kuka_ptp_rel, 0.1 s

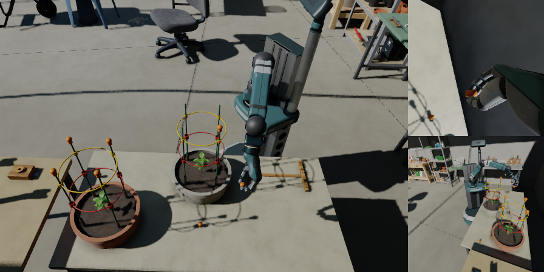R joints -48 31 73 38 -43, 518 496 982, 40 -17 -90, 15 98 -12, 12, tips 15 33 124, 24 60 125, 6 60 124. Torso joints 485. Base. Camera 994 978 1911, -37 -60 -71, -86 51 2

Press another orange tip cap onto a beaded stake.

PTP_REL {A1 1.70, A2 -1.31, A3 0.03, A4 0.97, A5 0.02}
GRIP(0.0)
